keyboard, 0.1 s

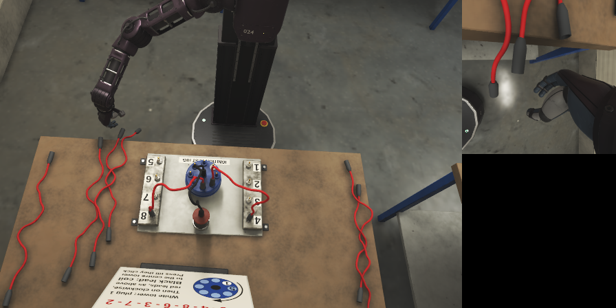R -369 1269 766, 36 80 49, -64 59 -49, 33, tips 13 17 105, 20 62 106, 5 62 105, -8 34 55, -18 33 50. Base. Camera 2069, 7 90 44, 100 -8 0

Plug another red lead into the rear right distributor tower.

> d8 f7 s2 e1 l1
